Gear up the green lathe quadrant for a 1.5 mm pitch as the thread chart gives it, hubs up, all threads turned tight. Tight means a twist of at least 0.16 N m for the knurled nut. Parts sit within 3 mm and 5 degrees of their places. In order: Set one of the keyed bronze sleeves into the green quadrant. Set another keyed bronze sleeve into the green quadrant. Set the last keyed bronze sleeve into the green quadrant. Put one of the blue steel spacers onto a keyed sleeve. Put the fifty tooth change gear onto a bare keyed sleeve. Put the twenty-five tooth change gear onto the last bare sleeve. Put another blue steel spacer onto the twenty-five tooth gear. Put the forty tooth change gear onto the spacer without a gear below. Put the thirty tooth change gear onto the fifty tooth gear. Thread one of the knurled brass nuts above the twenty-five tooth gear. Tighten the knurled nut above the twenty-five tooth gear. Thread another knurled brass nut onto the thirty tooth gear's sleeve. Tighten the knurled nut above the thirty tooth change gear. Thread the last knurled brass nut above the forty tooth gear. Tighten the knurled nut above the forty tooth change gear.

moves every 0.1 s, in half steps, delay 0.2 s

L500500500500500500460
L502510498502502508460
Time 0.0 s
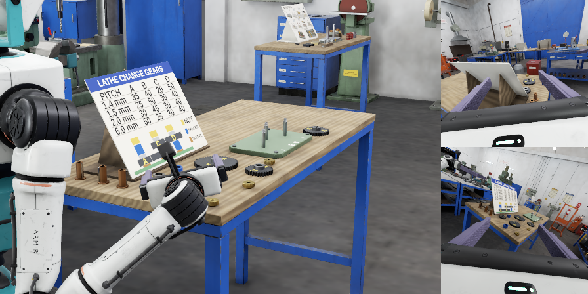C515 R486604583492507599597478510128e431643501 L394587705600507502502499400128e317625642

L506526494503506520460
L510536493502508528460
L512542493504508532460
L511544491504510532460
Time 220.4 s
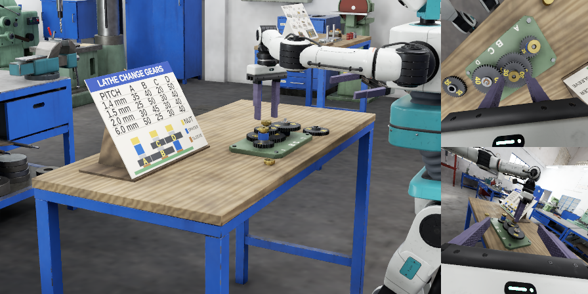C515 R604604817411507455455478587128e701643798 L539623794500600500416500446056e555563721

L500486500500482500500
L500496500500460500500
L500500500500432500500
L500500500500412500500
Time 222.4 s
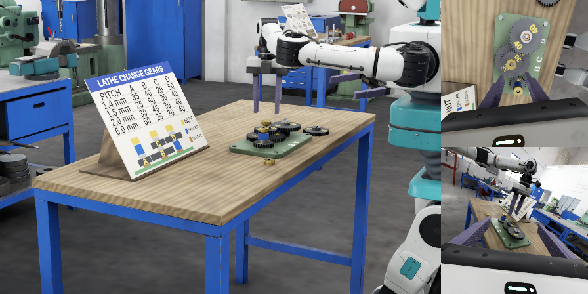C515 R604604817411507455455478587128e701643798 L539620781499600500599501484056e550561707

L500504406498466498500
L500504406498466498500
L500506404498466498500
L500506404498466500500
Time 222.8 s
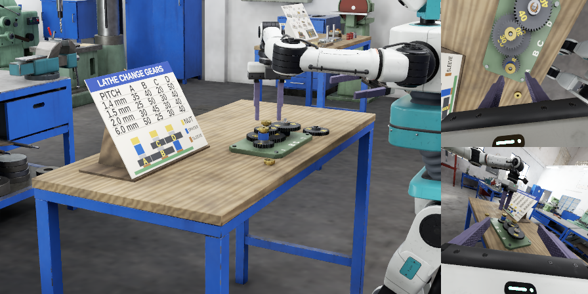C515 R604604817411507455455478586128e701643798 L539621761500600501599500510056e548563686

L500516408498466500500
L499528416498468498500
L500544438498478498500
L500554462498488500500
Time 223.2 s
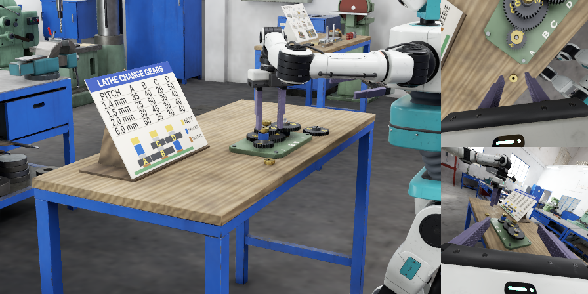C515 R604604817411507455455478586128e701643798 L539625741500600500594500535056e551565666

L501550484500494500500
L500538496
L500522500
hold
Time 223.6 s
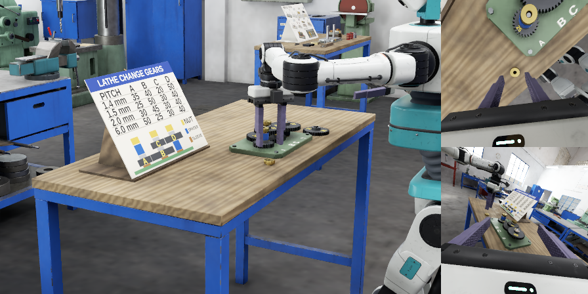C515 R604604817411507455455478587128e701643798 L539635736500600500591500541056e553569661

L500500500
hold
L500502500
L500518500
L500534502
L498538502
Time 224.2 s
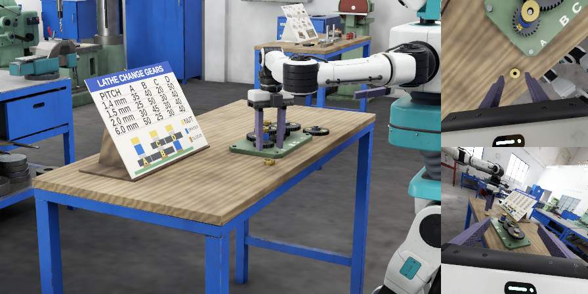C515 R604604817411507455455478587128e701643798 L539636736500600500591500541056e553570661

L500534502
L500532500
L500526500
L500516500
